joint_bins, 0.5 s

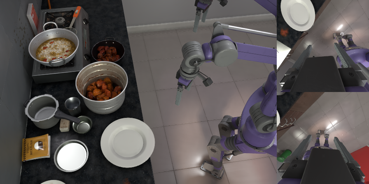R joints -27 15 53 -4 83 27, 413 23 388, 0 0 -100, 0 -100 0, 80. L joints 39 -6 70 5 84 -39, 288 405 336, 0 0 -100, 0 -100 0, 80. Torso joints 286. Camera 92 1030 1213, 33 -49 -81, -83 -56 1

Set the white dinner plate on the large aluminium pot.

126 123 140 137 123 131 255 140 128 136 141 129 125 255 128
